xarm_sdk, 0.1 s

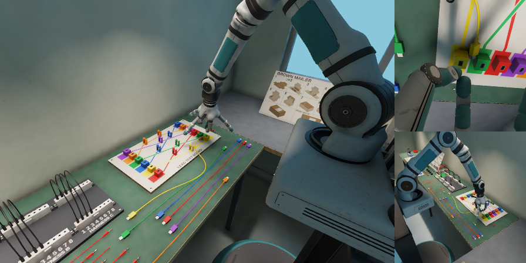R 531 -230 852, 9 -18 -98, 65 -73 19, 73, tips 0 -11 147, 112 -36 129, 70 96 129, 3 3 141, -112 -36 129. Base. Camera 162 532 1367, 41 -74 -54, -85 -52 7
arm.set_servo_cartesian([531.4, -230.4, 852.3, 168.8, 3.0, 41.2])
arm.set_gripper_position(391)
arm.move_thumb(0.0, -10.5, 146.7)
arm.move_index(112.2, -36.3, 129.3)
arm.move_middle(69.6, 95.7, 128.9)
arm.move_ring(3.3, 2.8, 140.9)
arm.move_little(-112.2, -36.3, 129.3)
base.move(0.0, 0.0, 0.0)

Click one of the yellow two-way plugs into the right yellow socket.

arm.set_servo_cartesian([533.3, -226.4, 852.5, 165.8, 3.9, 28.1])
arm.set_gripper_position(387)
arm.move_thumb(0.0, -10.2, 146.5)
arm.move_index(112.0, -36.2, 129.5)
arm.move_middle(69.3, 95.0, 128.5)
arm.move_ring(3.6, 1.6, 140.2)
arm.move_little(-112.0, -36.2, 129.5)
